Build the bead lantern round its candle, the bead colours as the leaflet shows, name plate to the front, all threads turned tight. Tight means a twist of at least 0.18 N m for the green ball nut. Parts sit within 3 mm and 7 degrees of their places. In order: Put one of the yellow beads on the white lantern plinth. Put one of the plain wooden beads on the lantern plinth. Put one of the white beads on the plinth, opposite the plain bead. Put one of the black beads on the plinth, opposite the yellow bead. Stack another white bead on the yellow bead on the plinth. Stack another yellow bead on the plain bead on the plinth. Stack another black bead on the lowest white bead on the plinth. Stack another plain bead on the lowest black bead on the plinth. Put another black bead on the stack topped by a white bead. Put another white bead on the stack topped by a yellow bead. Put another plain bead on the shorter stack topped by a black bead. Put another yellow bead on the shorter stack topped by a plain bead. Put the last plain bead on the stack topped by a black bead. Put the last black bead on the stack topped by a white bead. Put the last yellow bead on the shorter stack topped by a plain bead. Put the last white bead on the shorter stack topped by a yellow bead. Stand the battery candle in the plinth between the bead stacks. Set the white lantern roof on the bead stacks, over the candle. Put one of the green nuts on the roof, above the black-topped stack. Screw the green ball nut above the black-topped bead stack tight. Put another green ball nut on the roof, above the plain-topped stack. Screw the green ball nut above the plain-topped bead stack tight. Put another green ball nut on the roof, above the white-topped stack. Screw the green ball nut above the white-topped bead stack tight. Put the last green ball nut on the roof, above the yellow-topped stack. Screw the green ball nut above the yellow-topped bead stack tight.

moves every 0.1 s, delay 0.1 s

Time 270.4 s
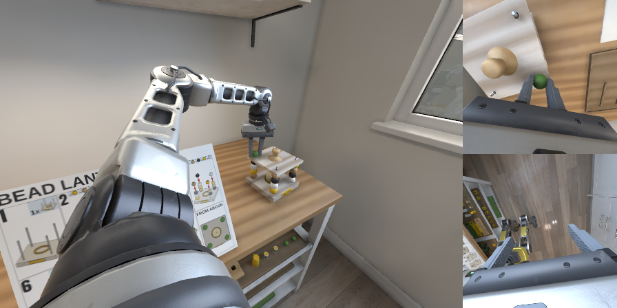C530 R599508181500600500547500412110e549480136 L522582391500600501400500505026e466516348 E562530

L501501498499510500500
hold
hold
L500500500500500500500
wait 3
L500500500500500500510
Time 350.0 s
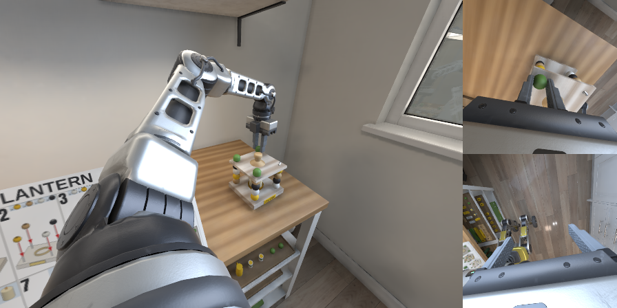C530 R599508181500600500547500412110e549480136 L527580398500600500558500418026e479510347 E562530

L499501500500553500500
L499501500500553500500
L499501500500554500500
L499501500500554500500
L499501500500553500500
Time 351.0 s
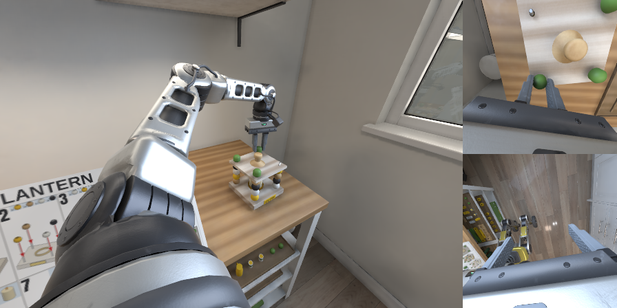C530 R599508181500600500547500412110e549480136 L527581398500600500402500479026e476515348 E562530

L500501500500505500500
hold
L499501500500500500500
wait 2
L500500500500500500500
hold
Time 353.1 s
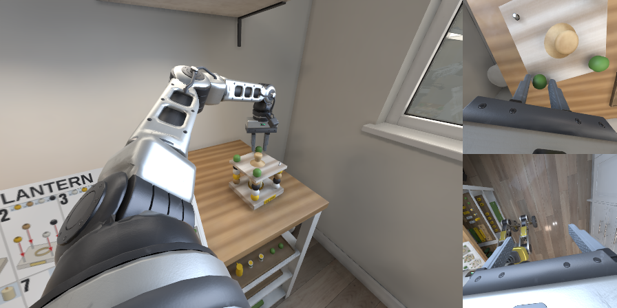C530 R599508181500600500547500412110e549480136 L527581398500600500400500494036e475516349 E562530

L500500500500451500500
L499501500500443500500
L499501500500442500500
L500500500500442500500
L500499500500441500500e501497499
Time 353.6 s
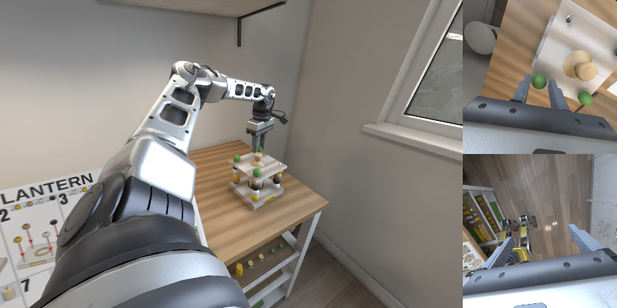C530 R599508181500600500547500412110e549480136 L527581398500600500447500415036e477513348 E562530

L500500500500441500500
L500500500500441500500
L500500500500442500500
L500500500500442500500
L500500500500441501500
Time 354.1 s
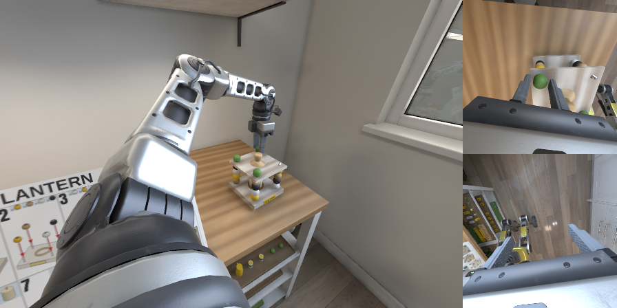C530 R599508181500600500547500412110e549480136 L527581398500600500544500410036e478511347 E562530

L500500500500441501500
L501500500500442500500e503496498
L500500500500442500500
L500500500500441500500
L500499500501441500500
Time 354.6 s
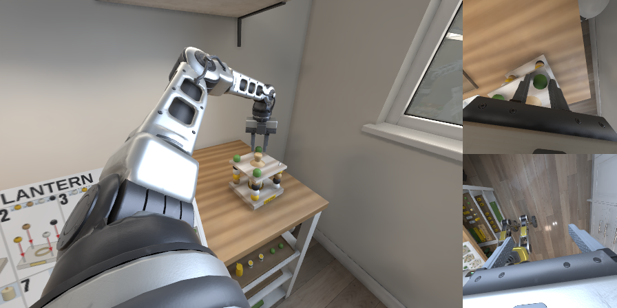C530 R599508181500600500547500412110e549480136 L527581398500600499600500501036e481508346 E562530

L500500500500442500500
L500500500500442500500
L500500500500442501500
L500500500500444500500
L500500500500455500500
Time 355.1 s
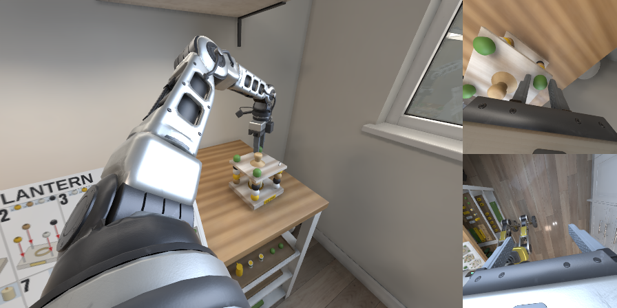C530 R599508181500600500547500412110e549480136 L527581398500600500533500594036e486503343 E562530

L500500500500469500500
L500500500500484500500
L500500500500495500476
hold
hold
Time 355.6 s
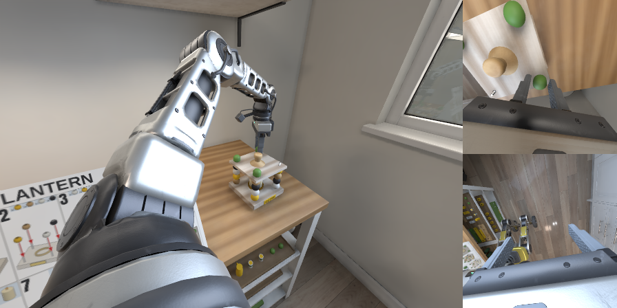C530 R599508181500600500547500412110e549480136 L527581398500600500493500600026e488502342 E562530

hold
L500500500500506500500
L500500500500528500500
L500500500500549500500
L500500500500557500500
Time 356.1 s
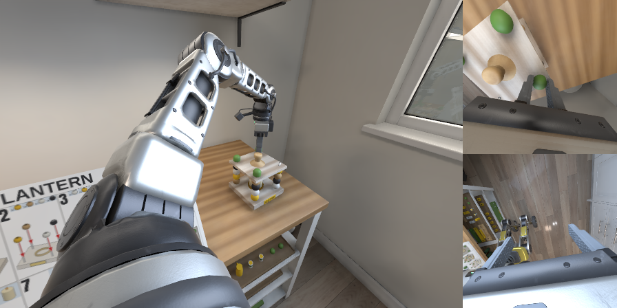C530 R599508181500600500547500412110e549480136 L527581398500600500533500594026e486503343 E562530

L500500500500558500500
L500500499500558500500
L500500499500559500500
L499500499499559500500
L499500499500558500500e491510506
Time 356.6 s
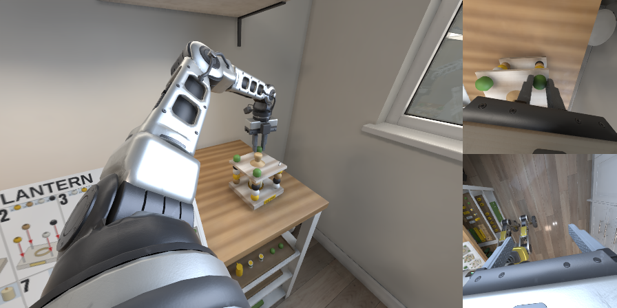C530 R599508181500600500547500412110e549480136 L527581398500600500599500511026e481507345 E562530

L499500499500558500500
L499500499500559500500
L500500499500559501500
L500500499500558501500
L500500499500558500500
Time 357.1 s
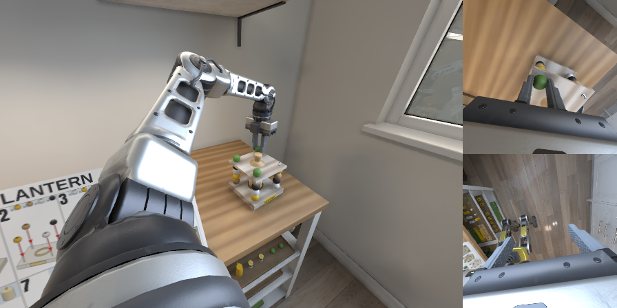C530 R599508181500600500547500412110e549480136 L527581398500600500554500416026e478511347 E562530

L500500499500559500500
L500500499500559500500
L500500500500559500500
L500500500500559500500
L500500500500558500500
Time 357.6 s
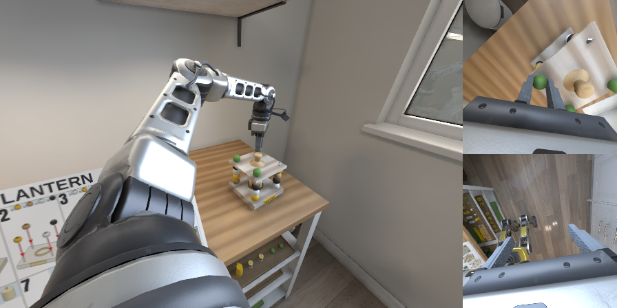C530 R599508181500600500547500412110e549480136 L527581398500600500457500410026e476513348 E562530

L500500500500558500500e497506502
L500500500500556500500
L500500500500545500500
L500500500500531500500
L500500500500516500500
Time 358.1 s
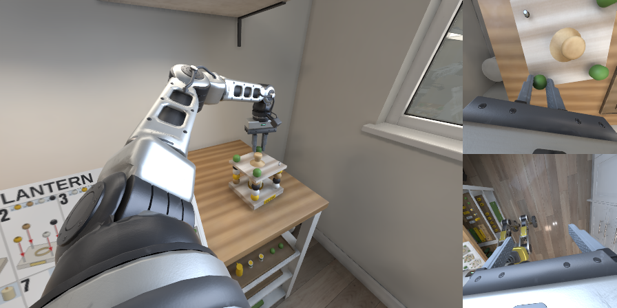C530 R599508181500600500547500412110e549480136 L527581398500600500401500489026e475516349 E562530

L500500500500505501500
hold
L500500500500500500500
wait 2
L500500500500500500510
hold
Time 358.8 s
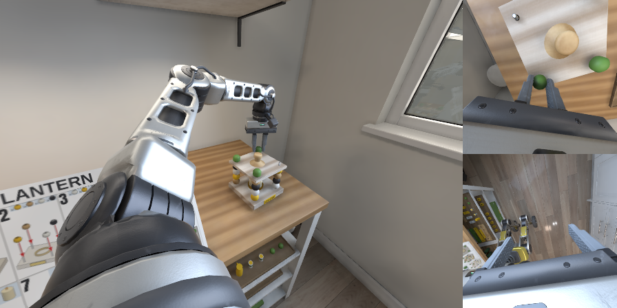C530 R599508181500600500547500412110e549480136 L527581398500600500400500494026e475516349 E562530

hold
hold
L500500500500494500500
L500500500500473500500
L501500500500452500500e501499500
